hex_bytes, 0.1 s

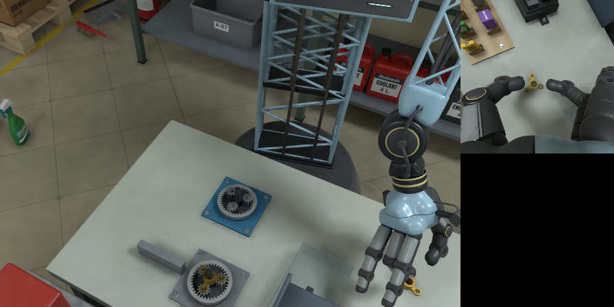R 372 823 394, 23 82 -53, -84 -11 -53, 38, tips 0 -35 160, 30 121 160, 0 26 159, -30 123 157. Camera 903, 0 77 64, 100 0 0

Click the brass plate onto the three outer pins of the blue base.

7F67F980F800800800C01800800800800800800800800800800800800
